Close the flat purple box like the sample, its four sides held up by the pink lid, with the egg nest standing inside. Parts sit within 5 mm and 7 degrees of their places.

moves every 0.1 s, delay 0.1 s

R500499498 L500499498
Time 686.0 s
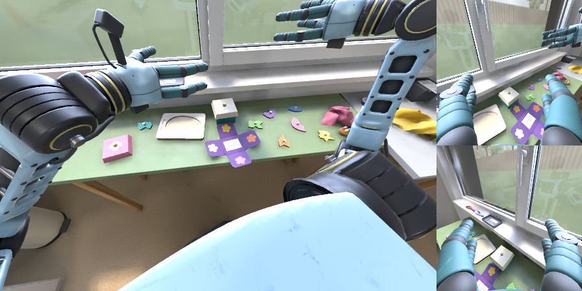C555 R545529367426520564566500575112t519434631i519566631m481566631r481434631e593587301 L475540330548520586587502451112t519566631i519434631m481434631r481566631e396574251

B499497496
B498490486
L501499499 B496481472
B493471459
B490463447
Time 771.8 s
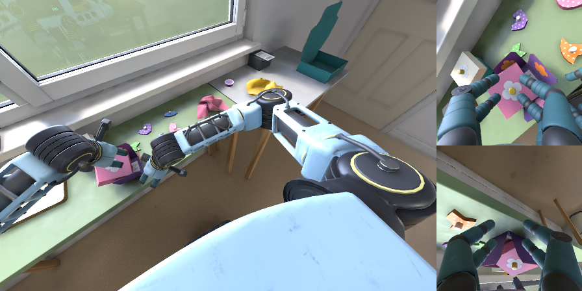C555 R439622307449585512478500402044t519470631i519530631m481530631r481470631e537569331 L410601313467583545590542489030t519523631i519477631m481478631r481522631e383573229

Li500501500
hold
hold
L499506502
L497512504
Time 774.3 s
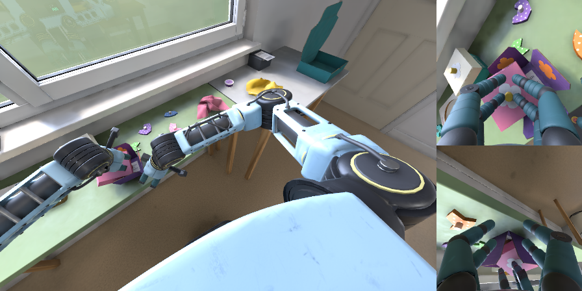C555 R439622307449585512478500402044t519470631i519530631m481530631r481470631e537569331 L409610314463581545589545491007t519511631i519488631m481485631r481514631e384575228

Lt500496500i500504500
Lt500496500i500499500
Lt500499500i500503499m500504499r500495499
Lt500496498i500508497m500510497r500490497
Lt500498500i500504500m500505500r500495500
L501496500i500504500m500499500r500501500
L501490500t500498500i500503499m500504499r500496499
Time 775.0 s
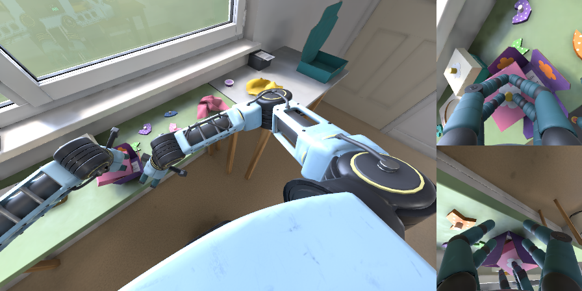C555 R439622307449585512478500402044t519470631i519530631m481530631r481470631e537569331 L409610314463581545589545491000t519506631i519493631m481485631r481513631e384575228

L501483500t500498499i500504498m500505498r500495498
L501477499t500496498i500505498m500507498r500493498
L501472499i500505498
L501467499m500506498
L498464497
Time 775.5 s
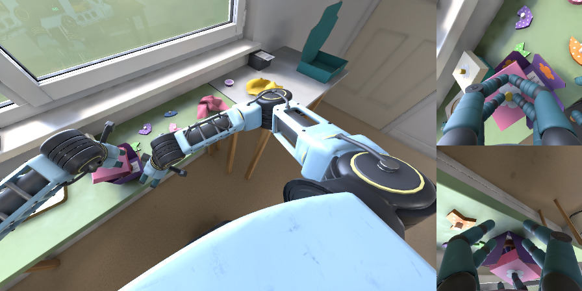C555 R439622307449585512478500402044t519470631i519530631m481530631r481470631e537569331 L409603314463581545589545491000t519505631i519493631m481486631r481513631e384573229

L493463492500499499500
L482472481500498497500
L467487466501497494500
L453501453501496491500t500497499
L445509444501496490500i500504498
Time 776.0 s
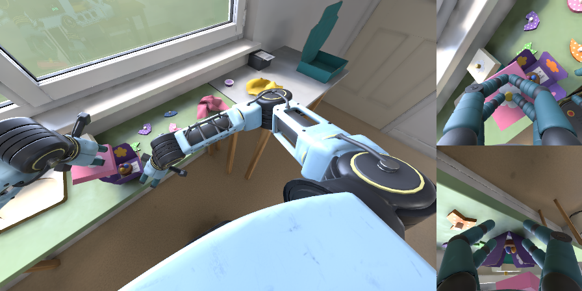C555 R439622307449585511478500402044t519470631i519530631m481530631r481470631e537569330 L402592307466583545591541493000t519505631i519493631m481486631r481513631e380568225

L442512440501495489500
L441513439501495489500
L441513439500495489500
L440512440500495489500t500498499
L440511440500494489500
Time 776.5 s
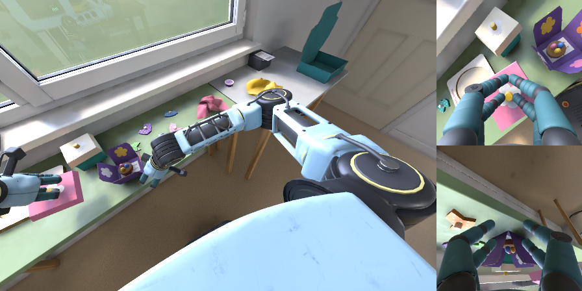C555 R439622307449585512478500402044t519470631i519530631m481530631r481470631e537569331 L379598284477587544596526499000t519505631i519493631m481486631r481513631e380553188

L439511440501494489500
L440512440501494489500e526468467
L440513441500494489500e520482476
L444515444500494490500
L449518448500495491500
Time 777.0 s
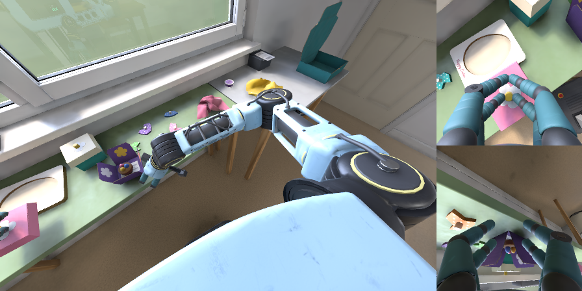C555 R439622307449585512478500402044t519470631i519530631m481530631r481470631e537569331 L355603261488589543599511507000t519506631i519493631m481486631r481513631e390536169

L458519456500496492500
L468519466499496494500
L479514477499497496500
hold
L497503495
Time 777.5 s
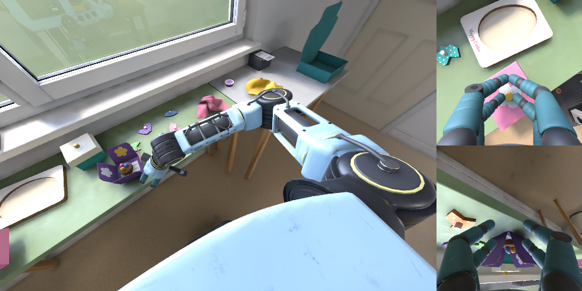C555 R439622307449585512478500402044t519470631i519530631m481530631r481470631e538569331 L341610246494590543599501512000t519506631i519493631m481486631r481513631e392536168

Li500503498
hold
hold
R501488499499502500500t500494500i500506500m500506500r500494500 L501503499
R500475500499505499500e494486503 L501506499
R499456500498509498500 L501509499
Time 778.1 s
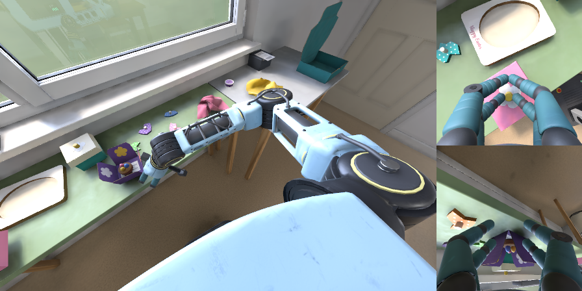C555 R439620307449585512477500403049t519467631i519532631m481532631r481468631e537569331 L340612246494590542599500513000t519505631i519492630m481486631r481513631e391537168

R498441500498512497500i500503500 L501510500
R497429500498515497500 L501511500
R495424500498516496500 L502511499
R483427504498518496500 L502510499
R468436508498520496500 L502509499
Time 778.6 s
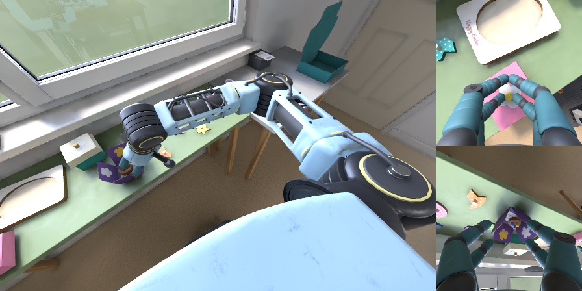C555 R438596308455587518460498408056t519464631i519536631m481536631r481464631e532558332 L340616245494590542599500513000t519505631i519492630m481486631r481513631e391538169

R450457512498521497500 L501506500
R438479514498520497500
R437505515499520498500
R444525514500519499500
R459540511501518500500
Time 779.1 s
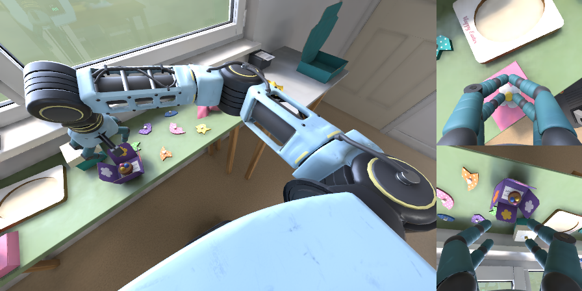C555 R417584313466591526436498423056t519464631i519536631m481536631r481464631e510548323 L340618246494590542599501513000t519505631i519492630m481486631r481513631e390538169

R472548508501515500500e471515473
R484545505501512500500
R491537503501509500500
R496524501
hold
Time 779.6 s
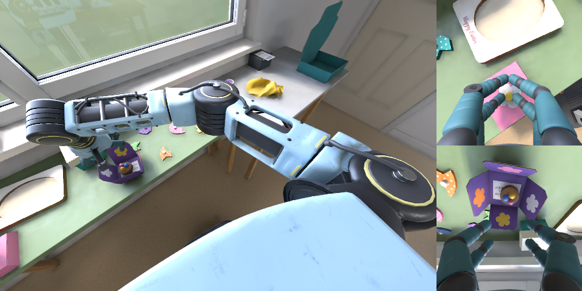C555 R407600316473591532423500436056t519464631i519536631m481536631r481464631e498552313 L340618246494590542599501513000t519505631i519492630m481486631r481513631e391538169

R501505500501501501500
R501501500
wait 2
Lt500500499i500502499m500505498r500495498
Lt500508500i500495500m500500499r500501499
Lt500515501i500487501m500494500r500507500
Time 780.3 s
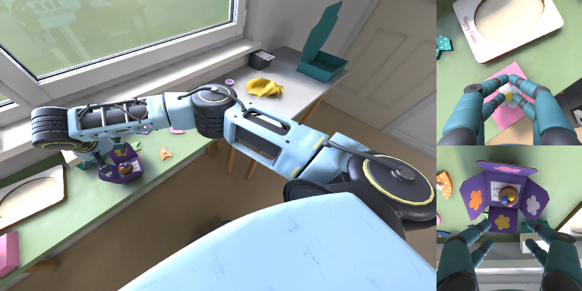C555 R407602316473590533422500437056t519464631i519536631m481536631r481464631e497554312 L340618246494590542599500513000t519505631i519492630m481486631r481513631e390538169

Lt500516501i500485501m500493500r500508500
Lt500511500m500493500r500508500
Li500494500m500496500r500504500
hold
hold
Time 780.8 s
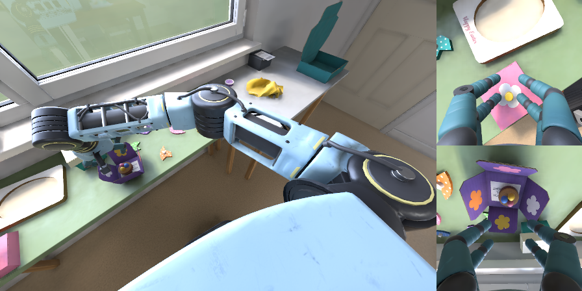C555 R407602316473590533422500437056t519464631i519536631m481536631r481464631e497554312 L340618246494590542599500513029t519523631i519478631m481478631r481522631e390538169

R502504500 L501497500t500499500i500501500
R501514500 L501493500
R501525500 L501489500
R501533499 L501485500
R501535499 L501483500
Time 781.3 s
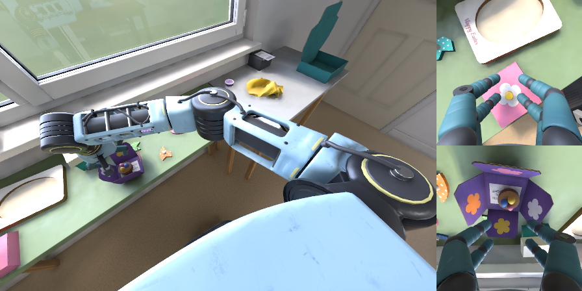C555 R407607316473590533422500437056t519464631i519536631m481536631r481464631e497555312 L340616246494590542599501513027t519522631i519478631m481478631r481522631e391538169

R501535499 L502482499
R501531500 L502482499
R502526499 L501483499
R502520499 L501485500
R502516499 L501487500
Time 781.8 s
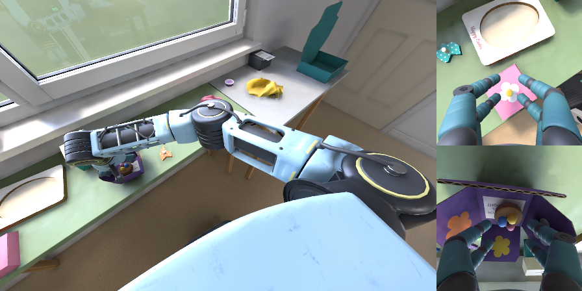C555 R406620316473590533422500437056t519464631i519536631m481536631r481464631e497562310 L340609245494590542599501513027t519522631i519478631m481478631r481522631e392536168

R502512499 L501490500
R501508499
R501503500
hold
hold
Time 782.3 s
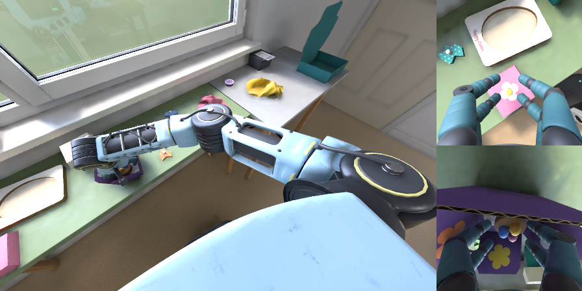C555 R406624316473590533422500437056t519464631i519536631m481536631r481464631e497564309 L340607246494590542599500513027t519522631i519478631m481478631r481522631e393535167

Rt500505500i500495500m500495500r500505500
hold
Rt500505500i500495500r500505500
Rt500504500i500495500m500496500r500504500
Rt500503500i500495500m500495500r500505500
Rt500507499i500489498m500489498r500511498
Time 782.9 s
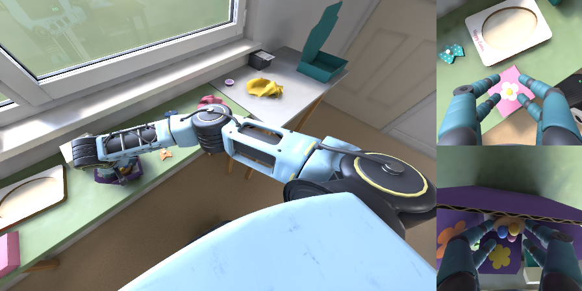C555 R407624316473590533422500437046t519469631i519531631m481531631r481470631e497564309 L340607246494590542599500513027t519522631i519478631m481478631r481522631e393535167

Rt500511497i500483496m500484496r500516496
hold
R501498500t500511498i500484497m500492498r500508498
R501491500t500507499i500488498m500501501r500499501
R501483500t500505500i500491499m500505502r500495502
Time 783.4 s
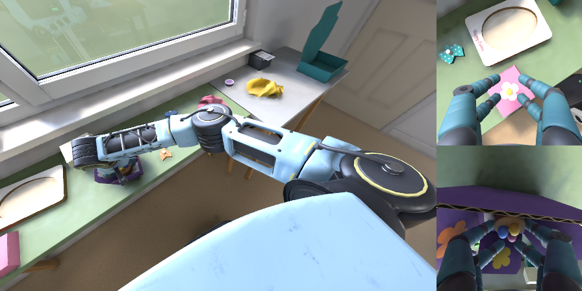C555 R406624316473590533422500437042t519472630i519530631m481515627r481485628e497564309 L340607246494590542599500513027t519522631i519478631m481478631r481522631e393535167

R502474500t500504500i500493499m500507502r500493502e500485504
R503468500t500503500i500494499m500507502r500493502
R504462500i500495499m500506501r500494501
R506458502t500503500m500505501r500495501
R515456508i500496500
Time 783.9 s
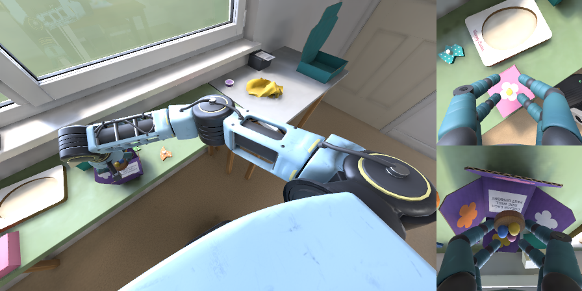C555 R407613316473590533422500437044t519470631i519531631m481524630r481476630e497560311 L340607245494590542599500513027t519522631i519478631m481478631r481522631e393535167

R527459515500499500500t500502500
R544469524500497500500i500496500m500502501r500498501
R558480533500496500500i500496499r500498500e555494542
R568490538500496499500e564497541
R572496540500496499500e570500536
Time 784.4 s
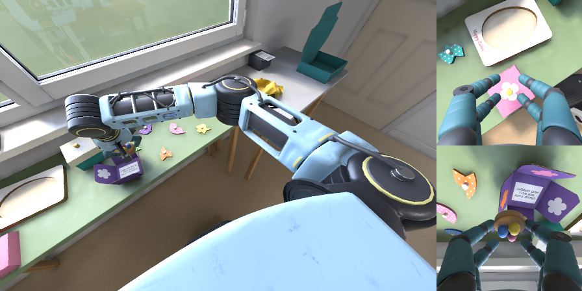C555 R421600325471590533424500435045t519470631i519531631m481527631r481473631e509554322 L340607246494590542599500513027t519522631i519478631m481478631r481522631e393535167

R573499540499496499500e575499530
R573502540499496499500t500503499i500495499m500499499r500501500e575503522
R569510538500496499500m500498499r500502500e574504515
R563520535500496499500t500504499i500494499
R552534528500496499500t500505499i500492499m500497499r500504499
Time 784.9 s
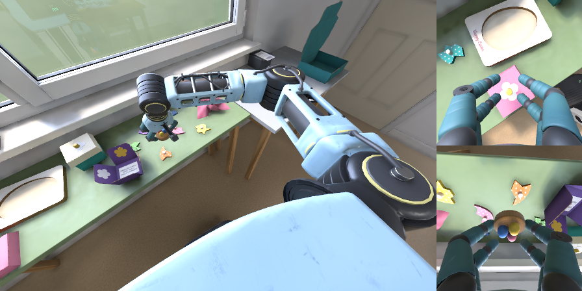C555 R448601340470590531428499430044t519470631i519531631m481526630r481474631e538554334 L340607245494590542599500513027t519522631i519478631m481478631r481522631e392535167

R540541521500496499500m500497500
R527541514
R518534509500498500500i500493499m500499500r500501500
R510522504t500503500i500494500m500501501r500499501
Ri500495500m500502501r500498501
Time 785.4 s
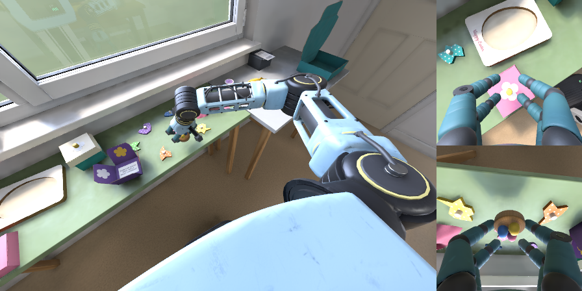C555 R461615348469590529431500427044t519471631i519531631m481523630r481477630e554560334 L340606245494590542599500513027t519522631i519478631m481478631r481522631e392535167

Rt500502500i500496500m500503501r500497501
Ri500496499
Rm500502500r500498500
hold
R502502500i500497499
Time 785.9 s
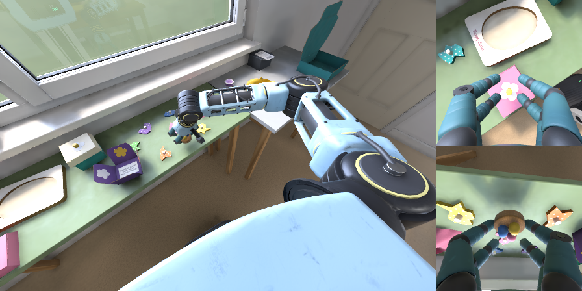C555 R461617348469590529431500427044t519470631i519531631m481526631r481474631e555561334 L340606245494590542599500513027t519522631i519478631m481478631r481522631e392535167

R501507500m500501500r500499500
R501511500
R501514499i500495500m500499500r500501500
R502515499t500504499i500493499m500498499r500502499
R502515499m500497499r500503499
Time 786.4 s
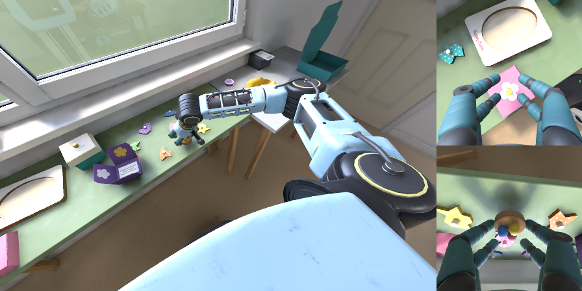C555 R461620348469590529431500427045t519470631i519531631m481527631r481473631e555562333 L340606245494590542599501513027t519522631i519478631m481478631r481522631e392535167

R501512500r500502500
Rt500503500i500494499m500499500
Ri500495499m500501500r500499500
hold
Ri500496499m500502500r500498500
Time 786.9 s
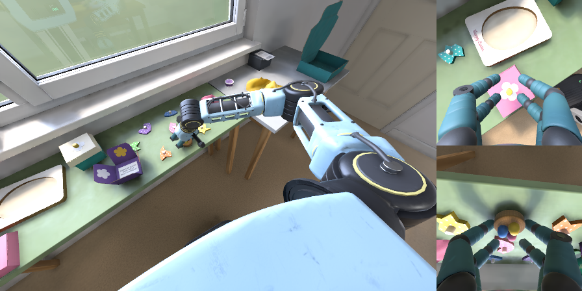C555 R462624348469590529431500427044t519470631i519531631m481525630r481475630e555564333 L340606245494590542599501513027t519522631i519478631m481478631r481522631e392535167

Rt500502500i500496500
Ri500497500
Rt500501500i500499500m500499500r500501500
Rt500499500i500501500m500501500r500499500
Rt500497500i500503500m500503500r500497500
Rt500495500i500505500m500505500r500495500
Rt500489500i500511500m500513501r500487501
Rt500491500i500507500
Rt500495500
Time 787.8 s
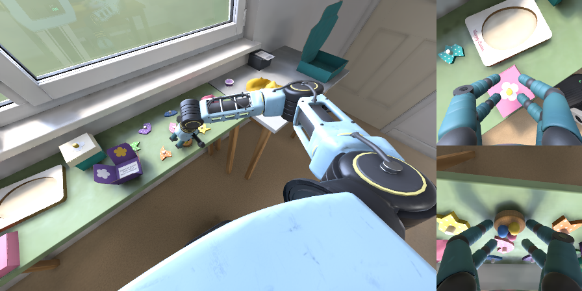C555 R461624348469590529431500427055t519465632i519536631m481531631r481469631e555564333 L340606245494590542599500513027t519522631i519478631m481478631r481522631e392535167

Rm500505500r500495500
hold
hold
hold
R501489499t500504500i500495500m500495500r500505500 L505499504501497499500t500495500i500505500m500505500r500495500
R501478499500499500500 L509499509501492497500
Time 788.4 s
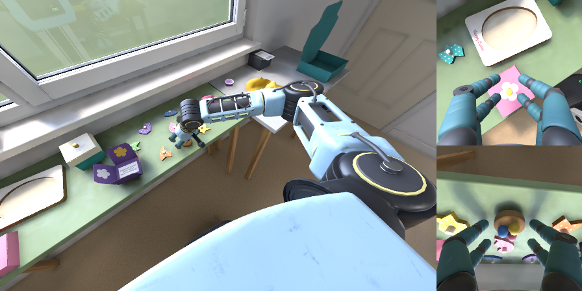C555 R462624348469590529431500427064t519460632i519540631m481540631r481460631e555564333 L340606245494590542599500513027t519522631i519478631m481478631r481522631e392535167

R500466498500498499500t500504500 L515499516501485494500t500495500i500505500m500505500r500495500
R498461497501495498500t500504500i500495500m500495500r500505500 L520499522500480492500t500495500i500505500m500505500r500495500
R492463493504488495500t500505500i500495500m500495500r500505500 L525499528500474489500t500495500i500505500m500505500r500495500
R486469488506480492500t500505500i500495500m500495500r500505500e481480504 L529499533501469487500t500495500i500505500m500505500r500495500
R479476482508473490500t500505500i500495500m500495500r500505500 L532499536501466486500t500496500i500505500m500505500r500495500
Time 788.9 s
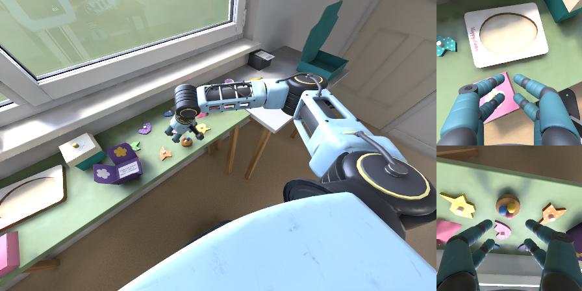C555 R460611347469591529437504422050t519467632i519533631m481533631r481467631e554559334 L346606253493591541593491536011t519514631i519486631m481485631r481514631e391535169

R474482479509468488500t500505500i500495500m500495500r500505500 L533499538502464485500t500498499i500503499m500503499r500497499
R471488476509466487500t500506500i500494500m500495500r500505500 L534499538502463485500t500495498i500508497m500508497r500492497
R469493474510465487500t500506500i500494500m500495500r500505500 L534498539502463486500t500498499i500503499m500503499r500497499
R467496473510464487500t500506500i500494500m500494500r500505500 L534499538502463486500t500496499i500507498m500506498r500493498
R467499472510464487500t500506500i500494500m500494500r500505500 L534498538502463486500t500496499i500506498m500506498r500493498
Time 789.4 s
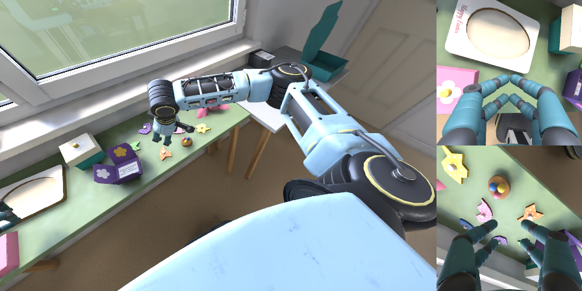C555 R449605338473592527478522405035t519475632i519526632m481526631r481474631e541553334 L359606268492592539561474575000t519508630i519493630m481492629r481508630e386539174

R469502473509464487500t500506500i500494500m500494500r500506500 L534499538502463486500
R471506475509465488500t500506500i500494500m500494500r500506500 L533499538502463486500t500502502i500496502m500497502r500504502e484535534
R477511479507468489500t500506500i500494500m500494500r500505500 L533499539502463487500
R482514484506472491500t500506500i500494500m500494500r500506500 L533499539502462487500t500502501
R488514488505479493500t500507500i500494500m500494500r500505500 L532503537502463487500
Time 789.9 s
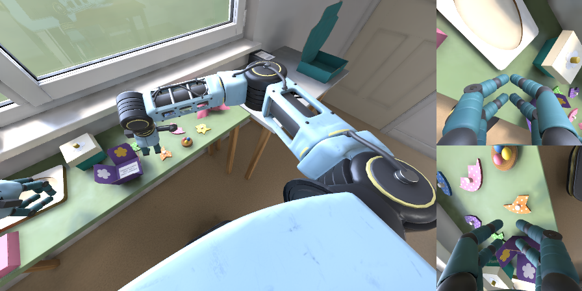C555 R437608328476594526529533410018t519484632i519518631m481518631r481481631e526551331 L372607283490593536512465593001t519509631i519491631m481491631r481509631e381553186

R492512492504485495500i500494500m500494500r500505500 L530508533502464488500
R496507495502491497500i500495500m500494500r500506500 L525513528502468489500
Rt500503499i500497499m500498499r500502499 L521517521502472491500
Rt500501500i500498500m500498500r500504500 L515516515502478493500
L511513510502484495500
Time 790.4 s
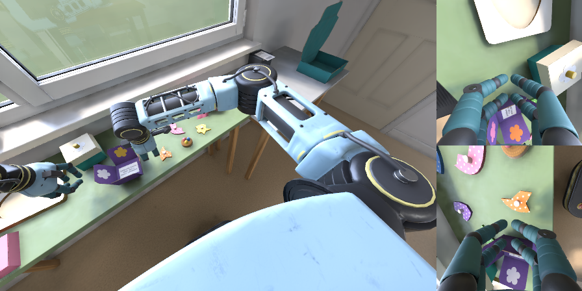C555 R434612326478594526546534418004t519490631i519511631m481511631r481488631e521552329 L382612295489594533465465587003t519509631i519490631m481490631r481510631e379565200

Ri500499500 L507508506501491497500
Rm500499500
hold
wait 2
R500504499 L502503500
R499508498 L503507501
